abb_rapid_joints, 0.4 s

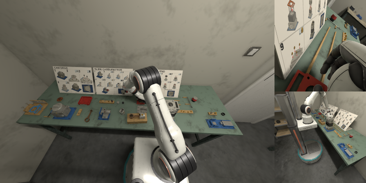R joints -28 47 95 -61 78 121, 584 122 824, 0 -7 -100, 2 -100 7, 17, tips 24 40 154, 24 94 156, 8 62 106, -14 57 94, -31 56 85. Torso joints 571. Base. Head 3 49. Camera 20 162 1634, 65 3 -76, 5 -100 0
MoveAbsJ [-28.4,46.7,95.2,-61.3,77.8,120.9], vmax, fine, tool0;
g_MoveTo 17.1;
Set_thumb [24.4,39.5,154.4];
Set_index [24.2,94.0,156.1];
Set_middle [8.4,61.9,105.6];
Set_ring [-13.8,57.3,94.1];
Set_little [-30.6,55.9,84.8];
Set_torso [570.9];
Set_base [0.0,0.0,0.0];
Set_head [3.0,49.4];

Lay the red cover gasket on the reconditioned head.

MoveAbsJ [-28.5,48.8,94.7,-61.2,76.0,122.7], vmax, fine, tool0;
g_MoveTo 17.2;
Set_thumb [24.6,38.8,154.4];
Set_index [24.2,94.5,156.2];
Set_middle [8.3,62.0,105.9];
Set_ring [-13.9,57.6,94.0];
Set_little [-30.3,56.0,84.8];
Set_base [-0.1,-0.1,0.0];
